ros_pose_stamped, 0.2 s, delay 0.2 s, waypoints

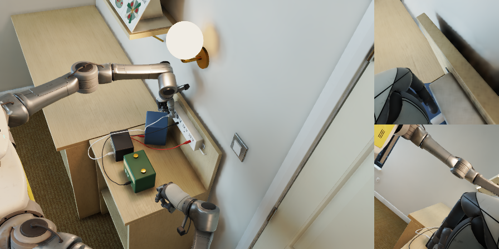R 521 -162 1016, -17 47 -87, -14 86 49, 0, tips 22 48 87, 19 51 134, 6 47 80, -11 43 71. L 808 228 975, 10 -38 -92, -11 -92 37, 12, tips 16 -30 122, 18 -71 124, 7 -47 80, -11 -44 71. Base. Camera 124 -706 2153, 45 52 -73, 83 -54 13
right_pose: {position: {x: 0.5206, y: -0.1618, z: 1.0155}, orientation: {x: 0.093, y: -0.962, z: -0.248, w: 0.067}}
right_gripper: {position: 0.0000}
right_thumb: {thumb_x: 0.0225, thumb_y: 0.0478, thumb_z: 0.0869}
right_index: {index_x: 0.0186, index_y: 0.0515, index_z: 0.1344}
right_middle: {middle_x: 0.0064, middle_y: 0.0472, middle_z: 0.0800}
right_ring: {ring_x: -0.0110, ring_y: 0.0432, ring_z: 0.0714}
left_pose: {position: {x: 0.8077, y: 0.2283, z: 0.9750}, orientation: {x: 0.979, y: -0.045, z: 0.059, w: 0.192}}
left_gripper: {position: 0.0122}
left_thumb: {thumb_x: 0.0164, thumb_y: -0.0305, thumb_z: 0.1219}
left_index: {index_x: 0.0178, index_y: -0.0709, index_z: 0.1237}
left_middle: {middle_x: 0.0072, middle_y: -0.0468, middle_z: 0.0798}
left_ring: {ring_x: -0.0109, ring_y: -0.0437, ring_z: 0.0708}
base: {forward: 0.0000, left: 0.0000, turn_left: 0.000}

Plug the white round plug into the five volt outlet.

right_pose: {position: {x: 0.5205, y: -0.1610, z: 1.0157}, orientation: {x: 0.092, y: -0.962, z: -0.248, w: 0.066}}
right_thumb: {thumb_x: 0.0230, thumb_y: 0.0483, thumb_z: 0.0868}
right_index: {index_x: 0.0185, index_y: 0.0514, index_z: 0.1348}
right_ring: {ring_x: -0.0110, ring_y: 0.0432, ring_z: 0.0713}
left_pose: {position: {x: 0.7825, y: 0.2446, z: 1.0050}, orientation: {x: 0.979, y: -0.048, z: 0.059, w: 0.190}}
left_gripper: {position: 0.0134}
left_thumb: {thumb_x: 0.0169, thumb_y: -0.0296, thumb_z: 0.1219}
left_index: {index_x: 0.0180, index_y: -0.0714, index_z: 0.1233}
left_middle: {middle_x: 0.0071, middle_y: -0.0469, middle_z: 0.0800}
left_ring: {ring_x: -0.0109, ring_y: -0.0441, ring_z: 0.0703}
base: {forward: 0.0003, left: 0.0000, turn_left: -0.001}
